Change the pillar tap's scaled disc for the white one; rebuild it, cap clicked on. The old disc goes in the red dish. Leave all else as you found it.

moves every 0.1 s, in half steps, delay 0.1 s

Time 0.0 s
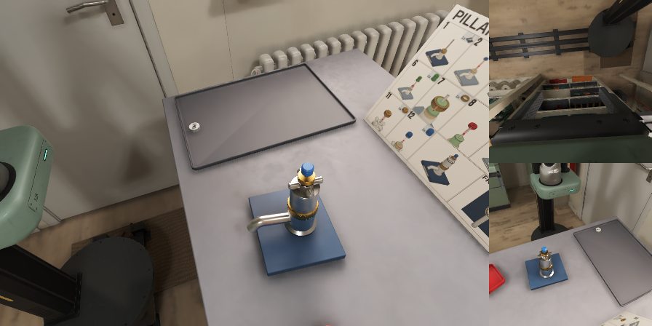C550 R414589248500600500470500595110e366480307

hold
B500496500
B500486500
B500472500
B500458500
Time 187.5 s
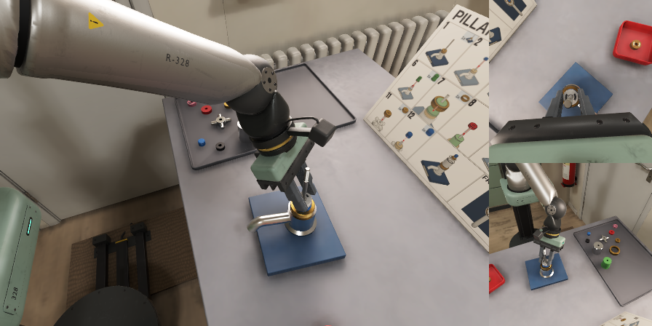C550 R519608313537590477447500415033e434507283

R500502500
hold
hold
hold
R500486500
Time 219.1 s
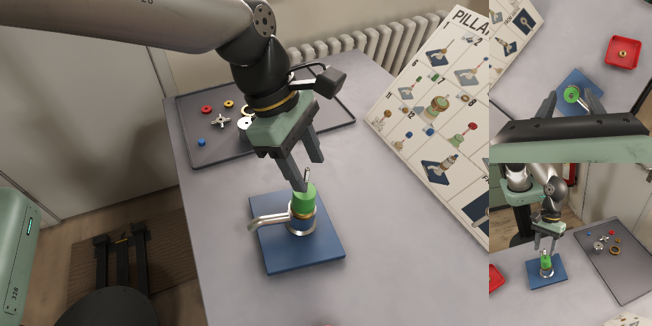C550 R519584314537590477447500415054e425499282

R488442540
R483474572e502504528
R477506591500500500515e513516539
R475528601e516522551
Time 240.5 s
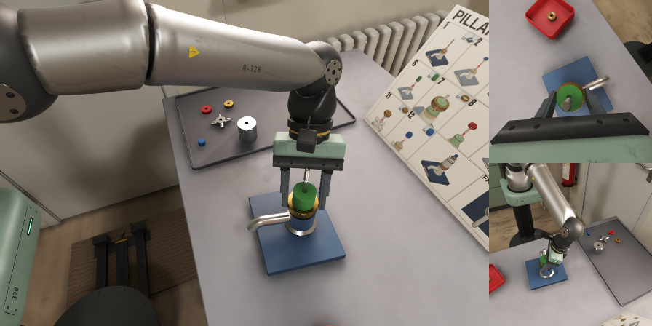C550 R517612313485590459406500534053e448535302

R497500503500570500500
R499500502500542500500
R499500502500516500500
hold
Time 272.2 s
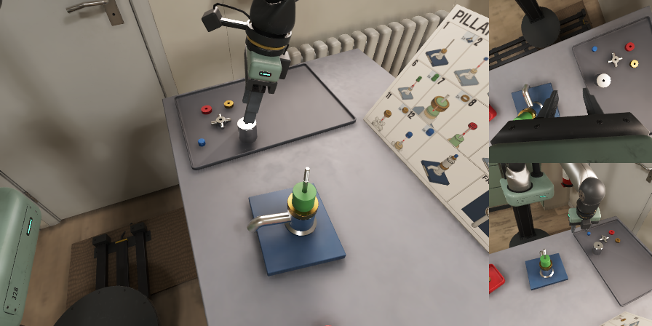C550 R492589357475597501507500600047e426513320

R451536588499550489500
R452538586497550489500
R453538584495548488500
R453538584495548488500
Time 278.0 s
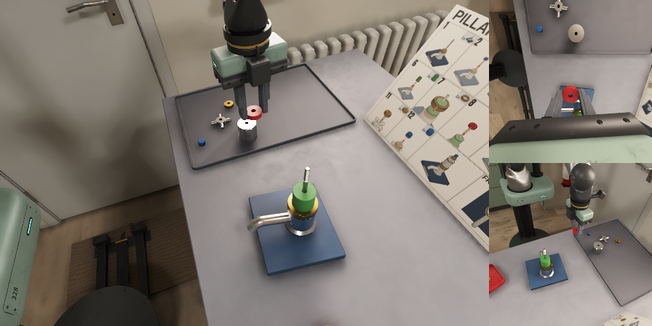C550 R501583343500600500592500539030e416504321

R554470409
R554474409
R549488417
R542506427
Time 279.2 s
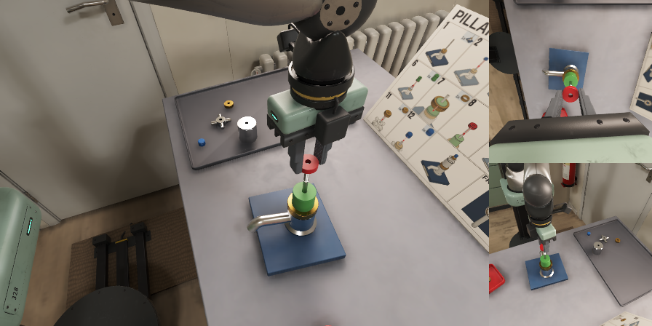C550 R517584314500600500592500539030e428510311

R502516501
R502522501
R501526498
R498542499
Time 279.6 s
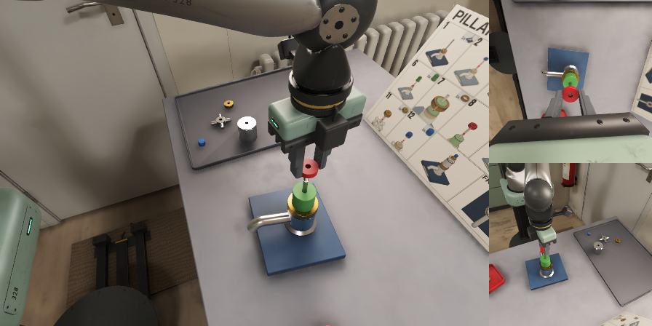C550 R518588314500600500592500539030e429511311

R500554500
R500548500
R500536500
R500524500
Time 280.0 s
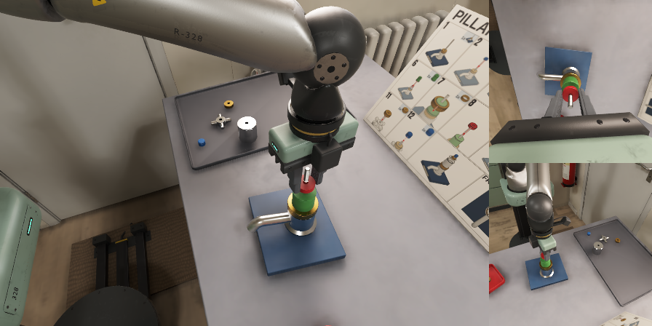C550 R518598314500600500592500539030e431514312

R500518500
hold
R500502500
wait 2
R500502500500500500517
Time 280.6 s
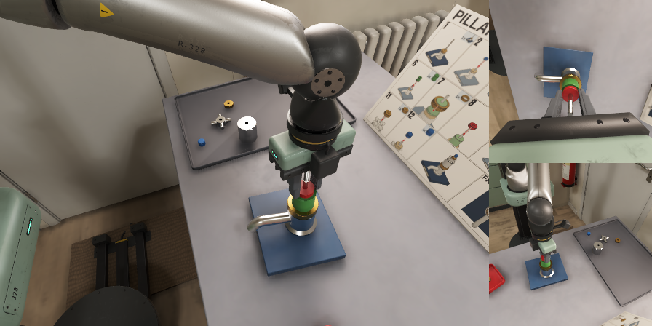C550 R518601314500600500592500539030e431514312

hold
hold
hold
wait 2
R500492500
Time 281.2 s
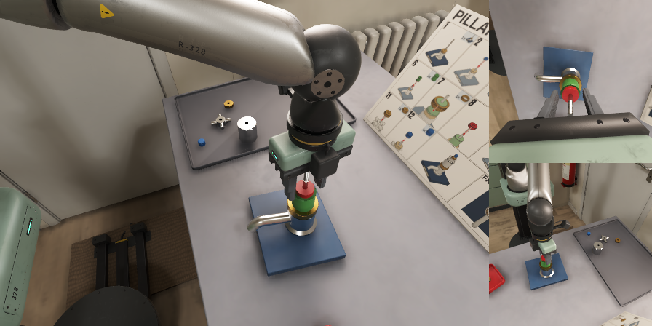C550 R518601314500600500592500539047e432514312

R500480500
R500464500
R500448500
R500434500
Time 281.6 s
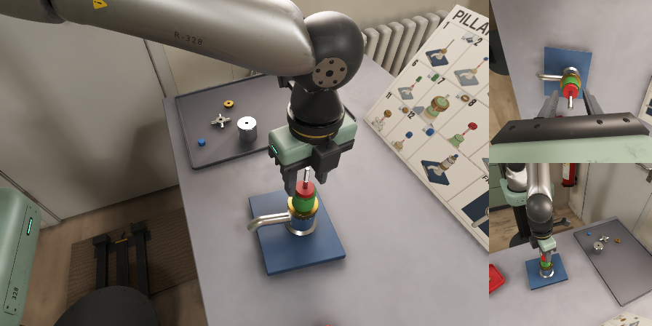C550 R517595314500600500592500539047e430512312

R499426504
R493432517500492500500
R485446537500482500500
R474474567500470500500
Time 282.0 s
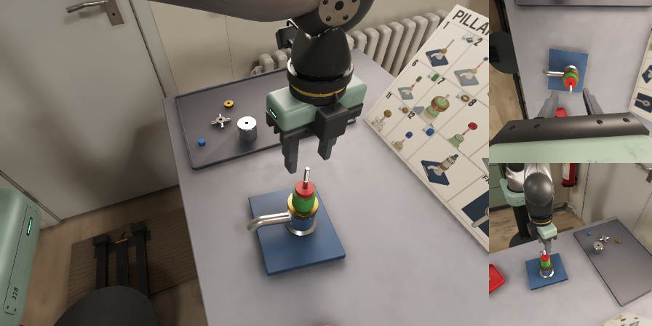C550 R517580317500600500591500542047e426508311

R466506588500460500517
R464528596500458500500
R464540594500458500500e482506541
R465548592499458502500
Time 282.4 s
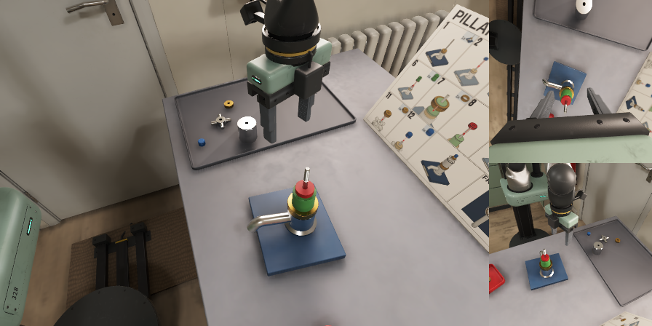C550 R509582335500600500574499567064e422507318

R465550592500460500500
R466552588500460500500
R464556587500460500500
R466556588500462500500
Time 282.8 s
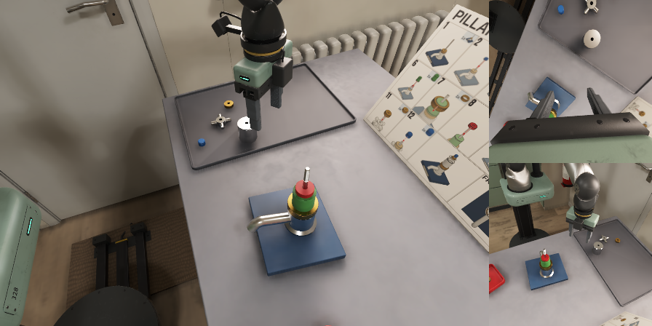C550 R501593355500600500550500587064e420511326

R466556588500462500500
R469556585500462500500
R470556575500466500500
R478554554502476501500
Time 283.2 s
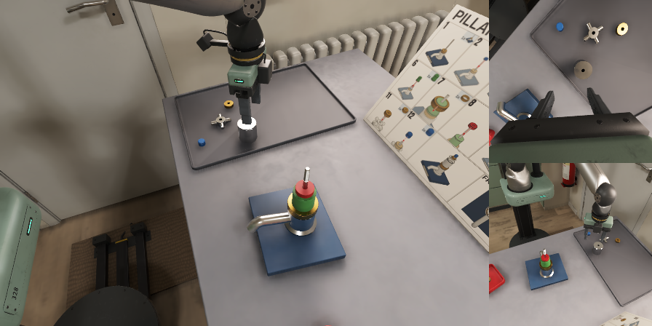C550 R494606374500600499523501597064e420518334

R489552532502486501500
R496540515501492498500
R496524507
R499510502
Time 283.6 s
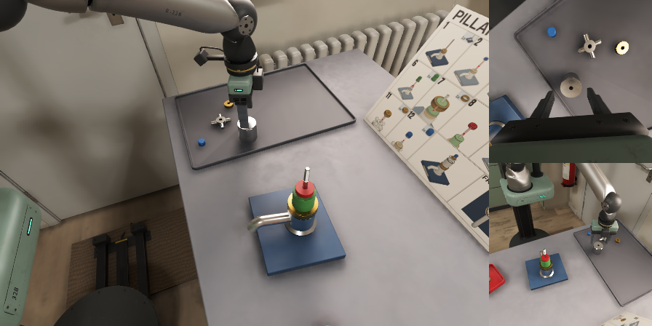C550 R492616381500600500513500599064e420522337

hold
hold
hold
R500514500
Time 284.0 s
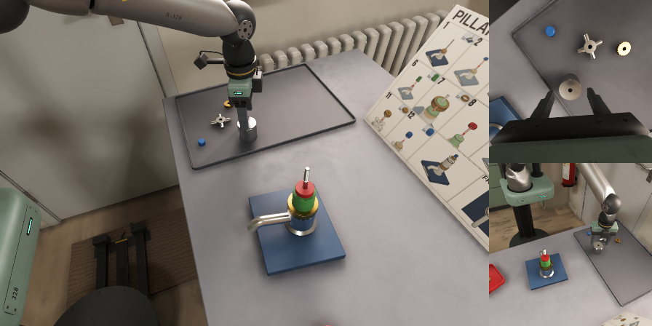C550 R492617381500600500513500599064e421522337

R500526500
R500532500
R500532500
R500526500
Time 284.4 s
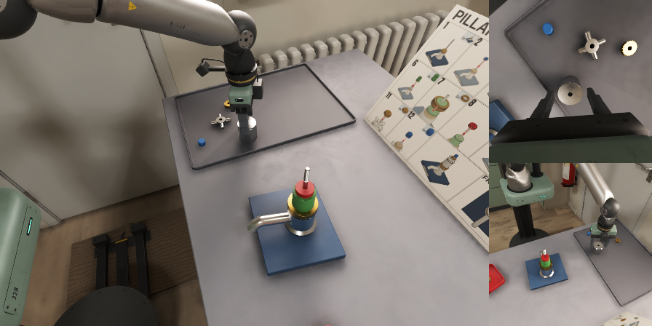C550 R492623381500600500513500599064e422525338

R500516500
hold
R500502500
hold
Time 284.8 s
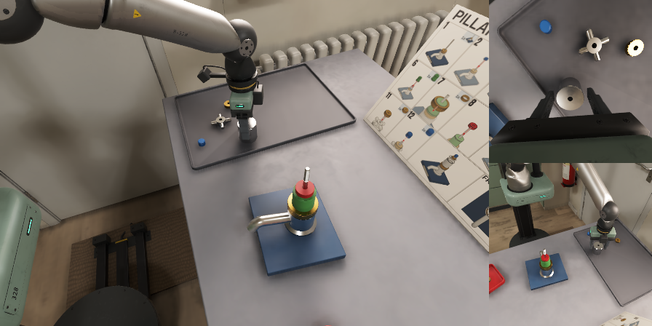C550 R492625381500600500513500599064e422526338

hold
R500500500500500500460
R500500500500500500460
R500500500500500500460
R500500500500500500490
R500500500500500500490
R500500500500500500490
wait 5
R500486500
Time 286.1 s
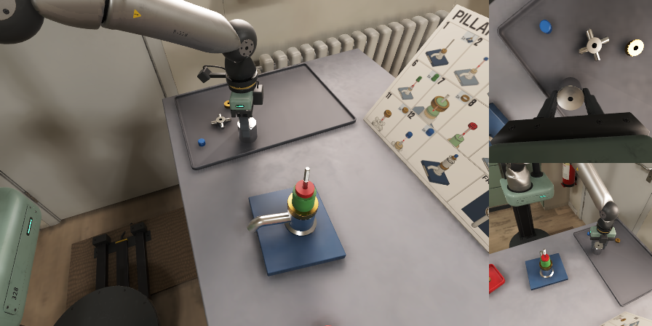C550 R492625381500600500513500599047e422526338

R500468500
R500440500
R501420496
R509412476
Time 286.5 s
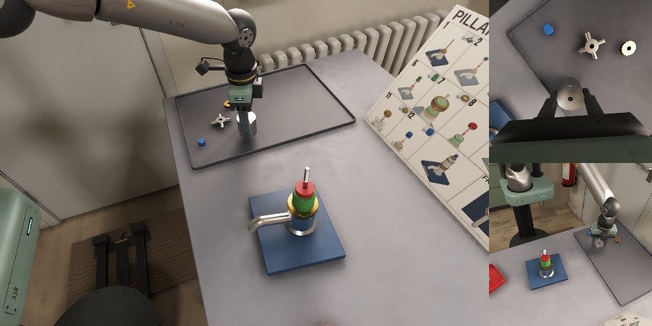C550 R492616381501600500513500599047e420521336

R518416453
R526426433
R531436422499500502500
R532440420
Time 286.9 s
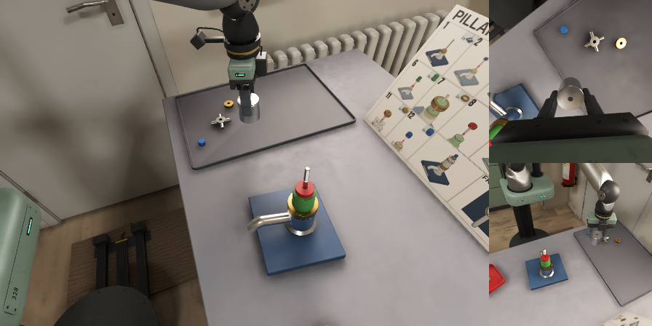C550 R496598369501600500513500599047e420512327

R532440420
R530440417
R532442418e504480466
R533444416
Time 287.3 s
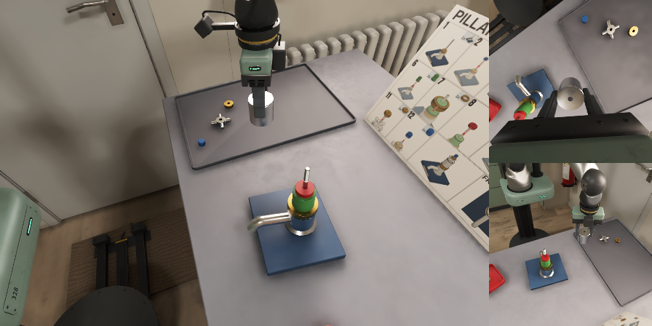C550 R503585351500600500513500599047e421506318

R533448416
R534450412
R534456412
R534470412
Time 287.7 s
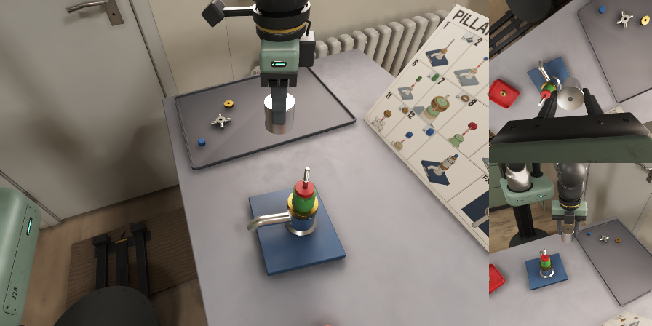C550 R510573332500600500513500599047e424504310

R535486415
R528516433
R517544455
R509558478
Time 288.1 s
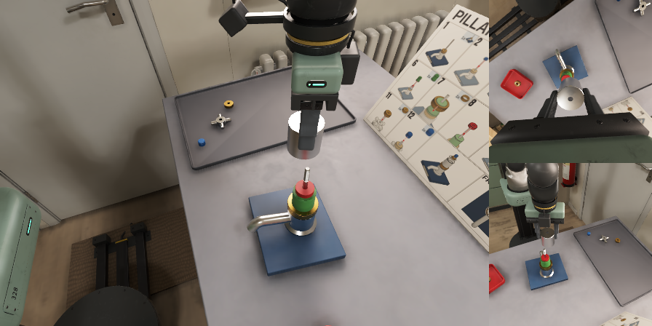C550 R517574316500600500513500599047e428506304

R502560492
R500552500
R499542502
R499528502
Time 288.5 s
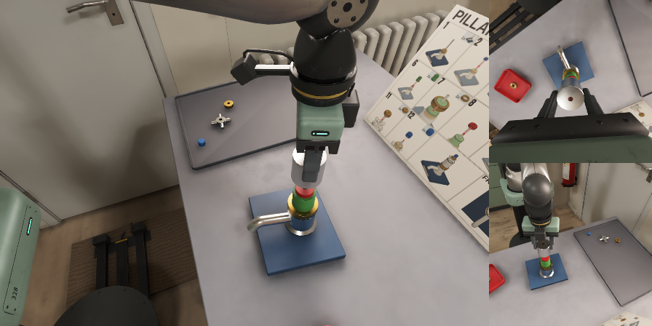C550 R518586314500600500513500599047e430508304

R499516502
R500508500
hold
hold
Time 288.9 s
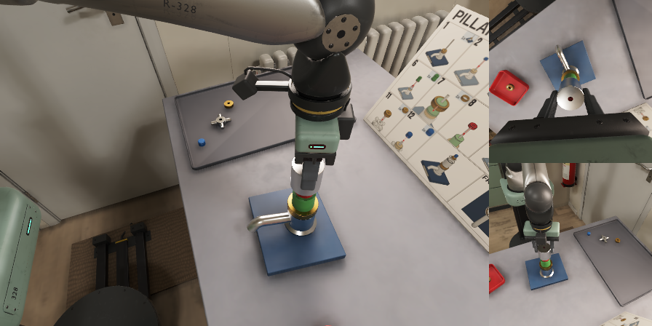C550 R518589314500600500513500599047e430509305

hold
R500506500
R500512500
R500514500
R500510500
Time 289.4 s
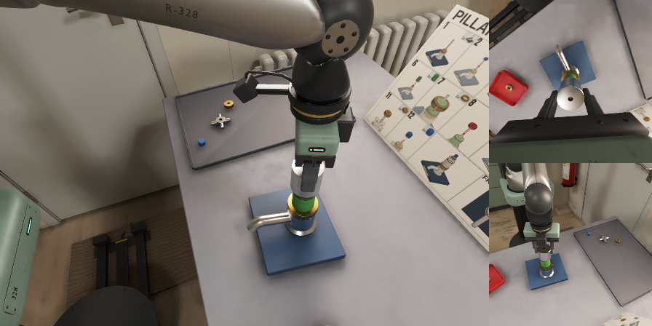C550 R518591314500600500513500599047e431509305

hold
R500502500
hold
hold
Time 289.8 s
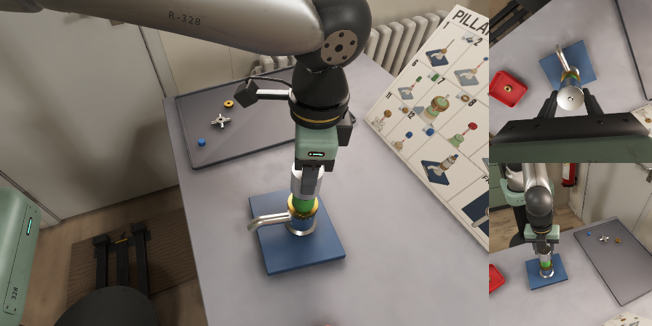C550 R518592314500600500513500599047e431510305

R500510500
R500522500
R500532500
R498536499
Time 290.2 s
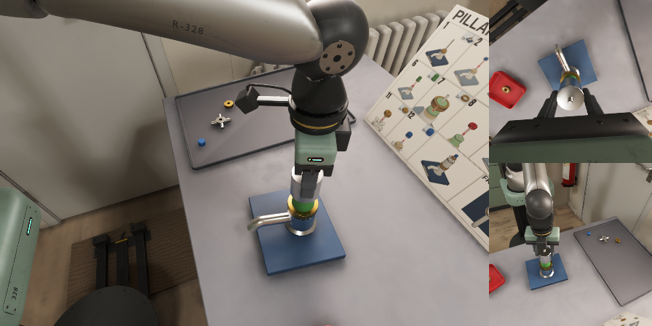C550 R518596314500600500513500599047e432511305

R500534500
R500528500
R500518500
R500512500
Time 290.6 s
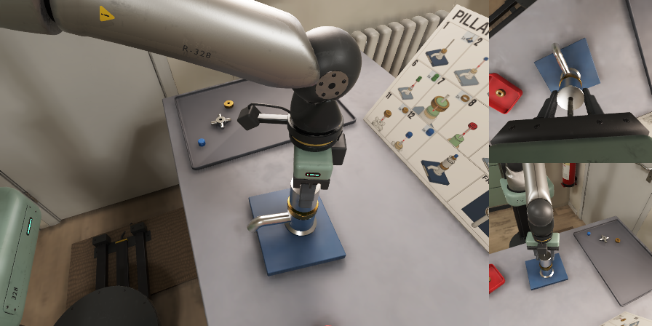C550 R518602314500600500513500599047e433512306

hold
R500502500
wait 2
R500502500500500500516
hold
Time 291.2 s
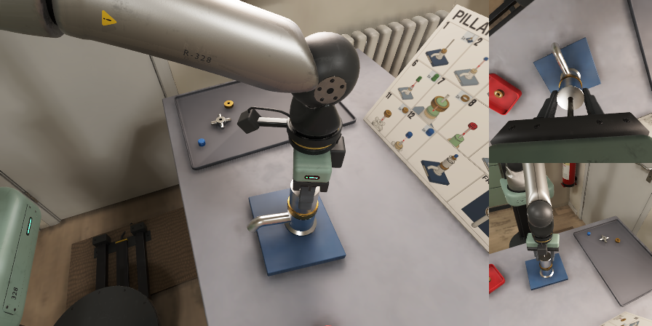C550 R518603314500600500513500599047e433513306

hold
hold
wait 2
R500490500
R500478500
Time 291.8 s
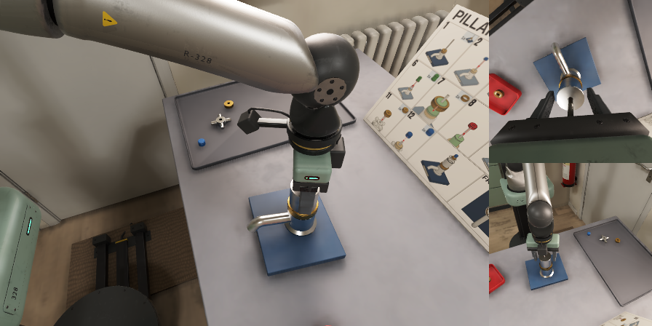C550 R518603314500600500513500599063e433512306

R500456500
R500440500
R500426500
R499420502500498500500
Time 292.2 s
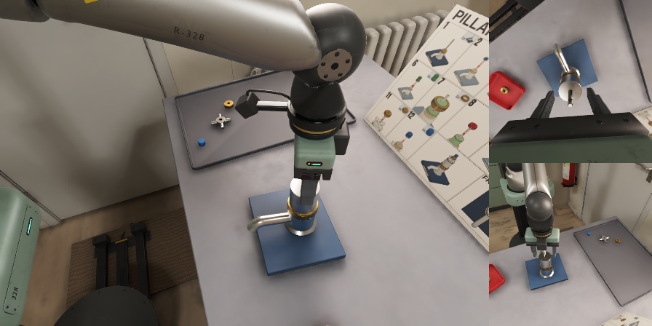C550 R518592314500600500513500599063e430509304

R489426516500488500500
R479442538500476500500
R466474565500460500500e473484521
R454506585499446502509e471486529
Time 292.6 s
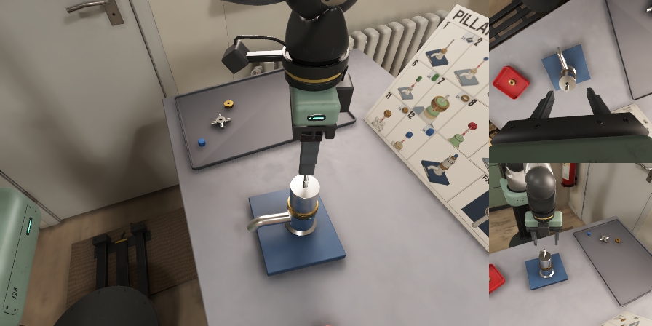C550 R514578320501600500500500600063e425504306

R448528593499438502500e475488528
R451536590500438500500e478492527
R451540590500440500500
R450542592500442500500
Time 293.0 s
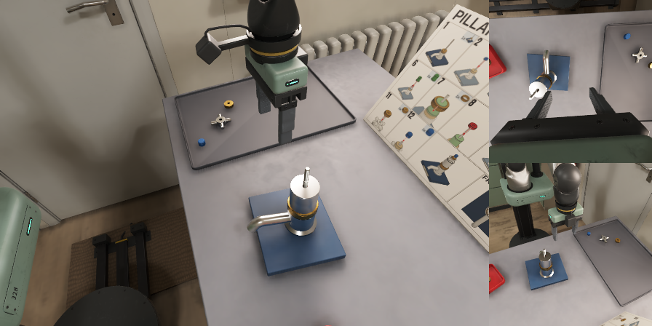C550 R504584339500600500455500589072e420503312

R451544588500442500500
R451548588500442500500
R453548588500442500500
R452546586500442500500
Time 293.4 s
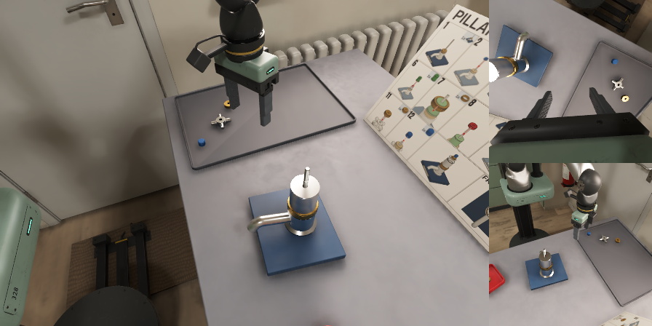C550 R493594359500600500421500561072e419505319

R452548586502444501500
R452548586502444501500
R453548588500442500500
R454548587500444500500
